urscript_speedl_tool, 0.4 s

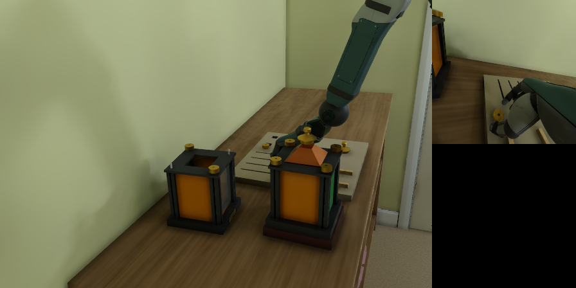R 154 525 1035, -30 94 -17, -48 0 88, 27, tips 15 18 124, 15 76 125, 6 43 74. Base. Camera 1353, -2 38 92, 100 6 0

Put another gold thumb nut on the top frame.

speedl(in_tool([-0.008, -0.001, 0.021, -0.01, 0.01, 0.00]), a=5)
rq_move(185)
set_thumb([0.000, 0.000, 0.000])
set_index([0.000, 0.000, 0.000])
set_middle([0.000, 0.000, 0.000])
set_base([0.000, 0.000, 0.000])
